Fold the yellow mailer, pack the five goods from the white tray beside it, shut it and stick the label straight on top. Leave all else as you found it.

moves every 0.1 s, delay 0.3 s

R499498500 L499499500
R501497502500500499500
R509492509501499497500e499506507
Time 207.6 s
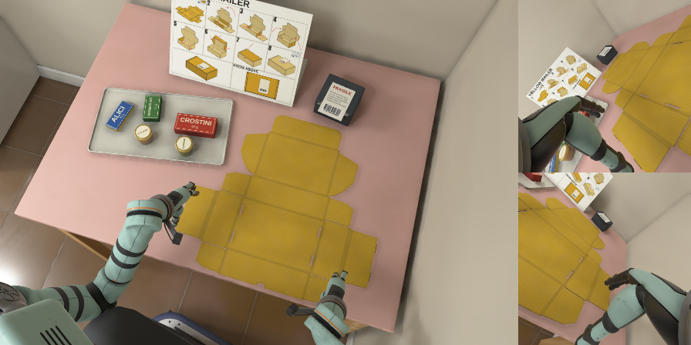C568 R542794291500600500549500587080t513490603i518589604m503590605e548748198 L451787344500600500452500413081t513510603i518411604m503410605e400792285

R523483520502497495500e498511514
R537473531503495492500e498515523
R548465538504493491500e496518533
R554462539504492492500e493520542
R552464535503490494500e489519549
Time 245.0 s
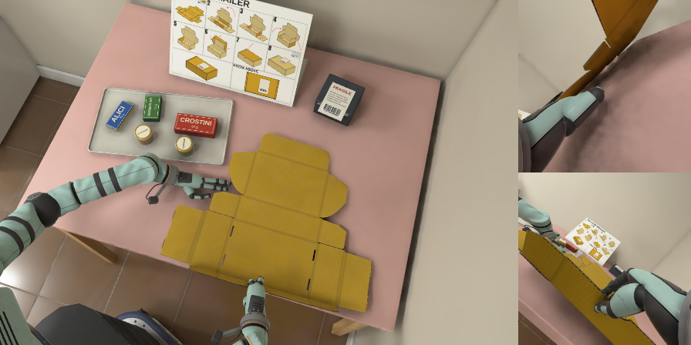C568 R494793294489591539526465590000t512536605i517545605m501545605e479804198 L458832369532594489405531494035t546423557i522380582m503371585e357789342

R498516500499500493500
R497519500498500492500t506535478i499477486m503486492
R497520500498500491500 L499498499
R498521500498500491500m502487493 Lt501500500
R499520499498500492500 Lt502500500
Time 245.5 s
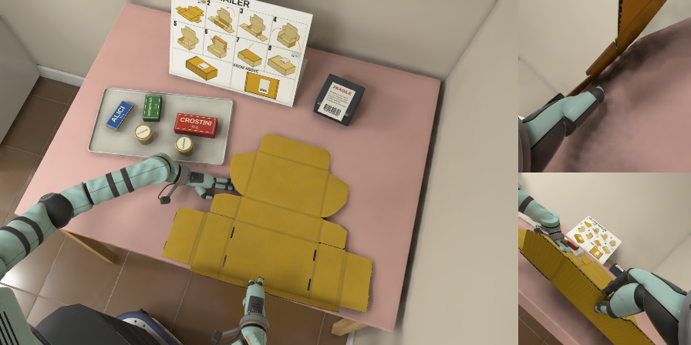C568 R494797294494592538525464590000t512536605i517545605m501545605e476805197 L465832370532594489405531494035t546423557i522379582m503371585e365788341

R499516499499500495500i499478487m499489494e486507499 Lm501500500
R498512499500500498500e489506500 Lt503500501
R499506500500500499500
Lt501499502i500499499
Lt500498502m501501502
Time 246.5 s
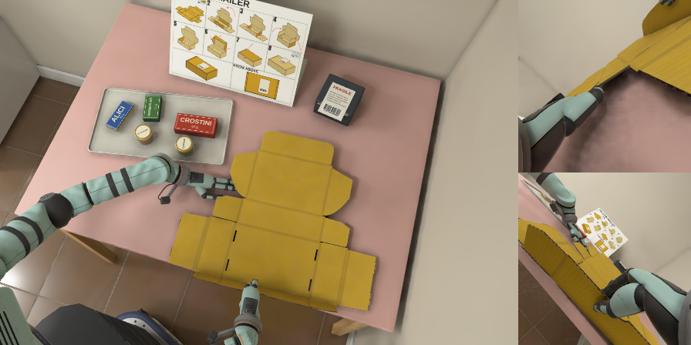C568 R494811294508593535519464591000t513536605i518545605m505545605e467810195 L465832370532594489405531494034t549422560i523378580m504371586e365788341

Rt500499500i500502500m501502500 Lt514506496m498495492
Rt500499500i500502500m501502500 Lt511507498m500499499
Rt500494499i500506500m500506500 Lt504506501m501502503
Rt500488499i500511500m499511500 Lt493502505m501503505
Rt500484499i500515500m499514500 Lt485498503m502504505
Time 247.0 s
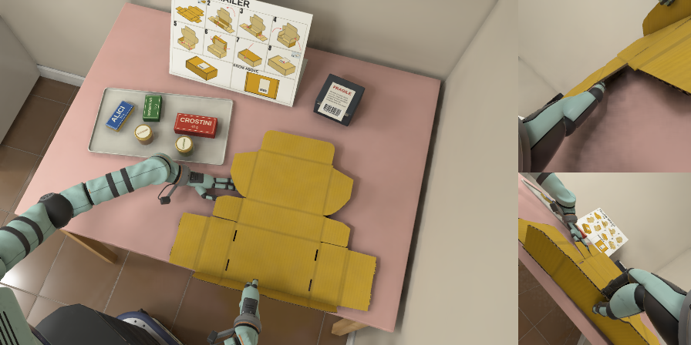C568 R494811294507593535519464591001t513533605i518547605m506547605e467810195 L465832370532594489405531494036t560423556i522380581m502369581e365788341

Rt500482500i500517500m499516500 Lt483496499m502504505
Rt500482500i500518500m499517500 Lt488497498m502504504
Rt500482500i500518500m499519500 Lt494499499m502502502
Rt500482500i500518500m499519500 Lm501501501
Rt500486500i500509500m499512500 Lm500499499
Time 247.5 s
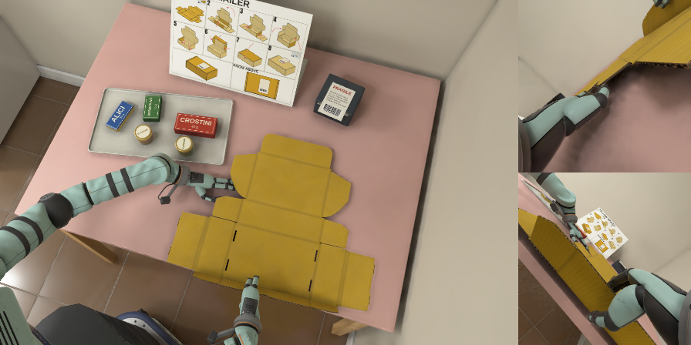C568 R494811294507593535519464591032t513518604i518563606m505562606e467810195 L465832370532594489405531494037t552426559i522380581m504372587e365788341

Ri500505499 Lt500499499m499498498
Ri500501500 Lm499498497
Lm498498497
hold
Ri500499500 Lm498499499
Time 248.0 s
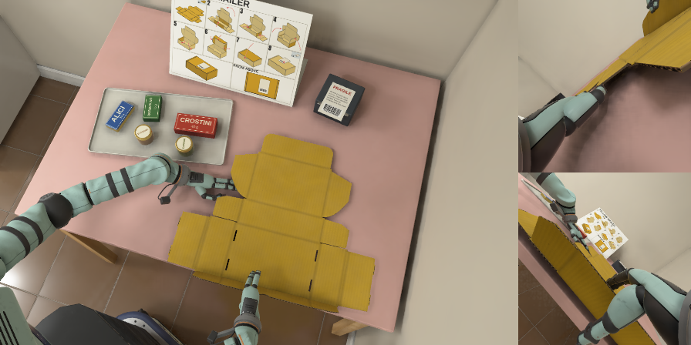C568 R494811294507593535519464591079t513494604i518585605m504585606e467810195 L465832370532594489405531494036t546424558i522380581m504371586e365788341

Lm500501501
R499496499 Lm501502503
R500487495 Lm501501502
R501477491
R502472489 Lm501501500
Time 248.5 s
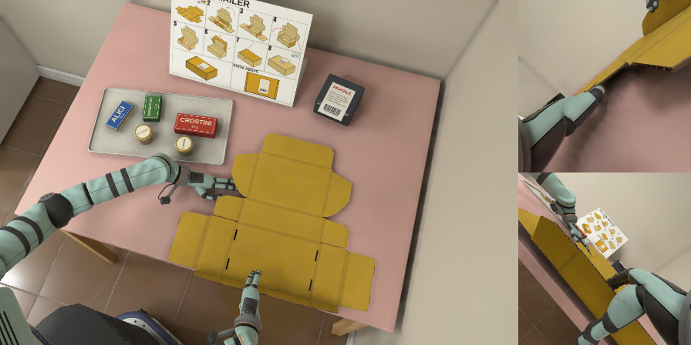C568 R494811294507593535519464591080t513493604i518585605m503586606e467810195 L465832370532594489405531494036t546424557i522380581m502371585e365788341

R504471490499499500500 Lm501500499
R508477501494496500500 Lm501498497
R512484513490494501500 Lm501499498
R515490521488493501500e536475533
R516494524486492501500e531474537 Lm501501500
